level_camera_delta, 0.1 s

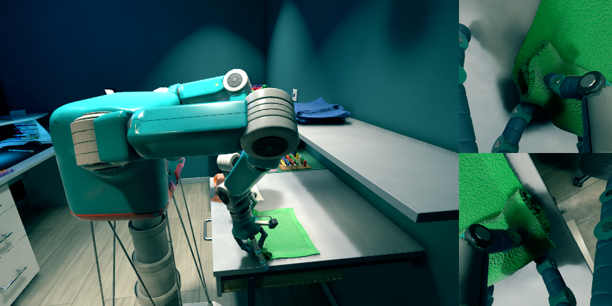R 55 516 581, 26 97 2, -91 25 -33, 5, tips 0 -18 121, 81 0 120, 0 0 122, -75 0 122. L 44 517 793, 26 97 1, 94 -25 -21, 7, tips 0 19 122, 75 0 122, 0 -2 120, -76 0 122. Base. Camera 1298, -1 33 94, 100 3 0

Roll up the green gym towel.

R483495497499499502495t500525483i504500497m500467463r500500500 L481493499500498502493t500473482i501500500m500531468r500500499 B500500500
